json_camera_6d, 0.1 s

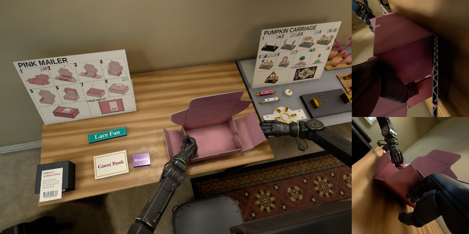R 394 75 957, -59 20 78, -80 -28 -54, 29, tips 13 19 105, 17 60 105, 3 60 105, -10 61 103, -23 62 92. L 45 105 927, -23 -60 77, -97 17 -15, 0, tips 13 -34 104, 15 -44 105, 3 -44 104, -9 -34 95, -23 -41 92. Base. Camera 925, 6 -43 -90
{"right": {"position": [0.394, 0.075, 0.957], "rotation": [-0.109, 0.940, -0.322, -0.797, -0.276, -0.537], "gripper": 0.029, "thumb": [0.013, 0.019, 0.105], "index": [0.017, 0.060, 0.105], "middle": [0.003, 0.060, 0.105], "ring": [-0.010, 0.061, 0.103], "little": [-0.023, 0.062, 0.092]}, "left": {"position": [0.045, 0.105, 0.927], "rotation": [0.044, 0.781, 0.623, -0.973, 0.175, -0.150], "gripper": 0.000, "thumb": [0.013, -0.034, 0.104], "index": [0.015, -0.044, 0.105], "middle": [0.003, -0.044, 0.104], "ring": [-0.009, -0.034, 0.095], "little": [-0.023, -0.041, 0.092]}, "base": [0.000, 0.000, 0.000]}

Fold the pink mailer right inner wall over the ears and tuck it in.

{"right": {"position": [0.378, 0.074, 0.955], "rotation": [-0.074, 0.948, -0.310, -0.786, -0.247, -0.567], "gripper": 0.033, "thumb": [0.013, 0.016, 0.105], "index": [0.017, 0.063, 0.105], "middle": [0.003, 0.063, 0.105], "ring": [-0.010, 0.063, 0.102], "little": [-0.023, 0.065, 0.092]}, "left": {"position": [0.042, 0.105, 0.935], "rotation": [0.045, 0.786, 0.617, -0.972, 0.177, -0.154], "gripper": 0.000, "thumb": [0.016, -0.059, 0.091], "index": [0.016, -0.029, 0.098], "middle": [0.004, -0.038, 0.101], "ring": [-0.010, -0.043, 0.101], "little": [-0.023, -0.042, 0.092]}, "base": [0.000, 0.000, 0.000]}
